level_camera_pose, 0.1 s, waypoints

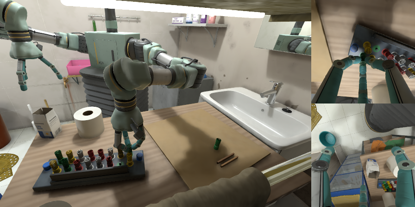R -491 211 567, 0 100 0, 92 0 -38, 142, tips 0 -82 147, 71 41 147, -71 41 147. L -78 349 343, 0 100 0, -51 0 -86, 11, tips 0 13 146, 13 -7 146, -11 -7 146. Base. Camera 413, 1 48 88, 100 -3 0
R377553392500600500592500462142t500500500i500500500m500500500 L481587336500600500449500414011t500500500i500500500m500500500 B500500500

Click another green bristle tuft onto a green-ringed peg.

L481586336500600500448499414017t500502499i502498499m498499499 B500500499
